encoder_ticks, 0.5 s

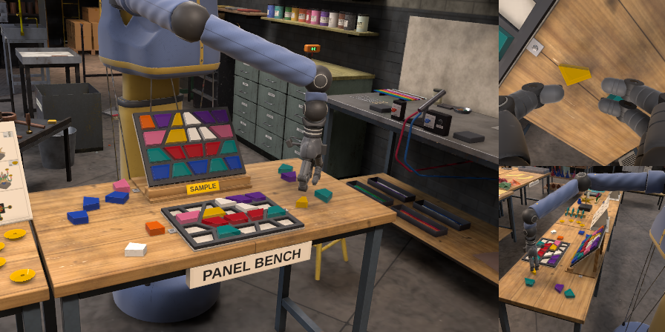R joints 85 14 -110 64 -69 5 27, 915 -58 67, -1 1 -100, -43 90 1, 46, tips 0 -35 159, 15 34 160, -15 34 160. Torso joints 896. Base. Camera 1917 -1290 693, -68 65 -34, 68 74 6
3015,2207,798,2779,1268,2103,2350,46,0,-35,159,15,34,160,-15,34,160,896,0,0,2048

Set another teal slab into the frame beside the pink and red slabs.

2962,2124,873,2709,1232,2039,2751,47,0,-35,159,15,34,160,-15,33,160,895,0,0,2048
